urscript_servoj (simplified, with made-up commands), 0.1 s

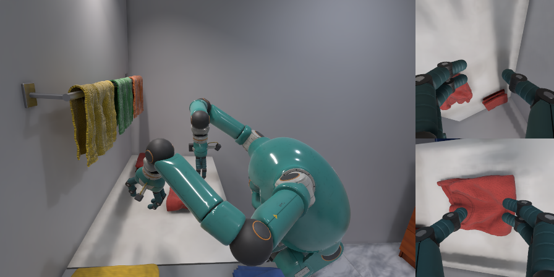R joints 150 45 -84 104 123 -97 -1, 392 -17 941, -7 -17 -98, -1 99 -17, 49, tips 0 -34 145, 12 33 146, -12 33 147. L joints 100 76 -35 96 -79 86 29, 592 203 946, 27 -45 -85, 90 -21 39, 49, tips 0 33 145, 12 -33 146, -12 -33 146. Torso joints 297. Base. Camera 474 868 1356, -11 -95 -29, -99 10 6
right: servoj([2.6224, 0.7907, -1.4637, 1.8121, 2.1550, -1.6977, -0.0145])
right: rq_move(155)
right: set_thumb([0.000, -0.034, 0.145])
right: set_index([0.012, 0.033, 0.146])
right: set_middle([-0.012, 0.033, 0.147])
left: servoj([1.7492, 1.3293, -0.6126, 1.6795, -1.3743, 1.4999, 0.5043])
left: rq_move(155)
left: set_thumb([0.000, 0.033, 0.145])
left: set_index([0.012, -0.033, 0.146])
left: set_middle([-0.012, -0.033, 0.146])
set_torso([0.297])
set_base([0.000, 0.000, 0.0000])

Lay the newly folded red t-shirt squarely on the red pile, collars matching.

right: servoj([2.6195, 0.7757, -1.4682, 1.8235, 2.1405, -1.6831, 0.0055])
right: set_thumb([0.000, -0.034, 0.146])
right: set_index([0.012, 0.033, 0.147])
left: servoj([1.7691, 1.2953, -0.6243, 1.6763, -1.3734, 1.5349, 0.4081])
left: set_thumb([0.000, 0.034, 0.145])
